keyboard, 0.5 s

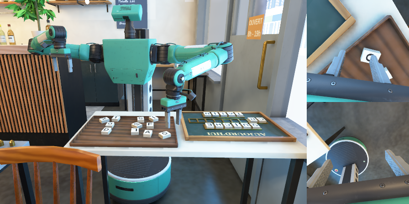R -533 175 1215, 0 100 0, -90 0 43, 110. L 86 365 847, 0 100 0, -80 0 -60, 51. Base. Camera 429, 0 30 95, 100 1 0

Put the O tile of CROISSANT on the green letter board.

L> a33 f11 s10 e4
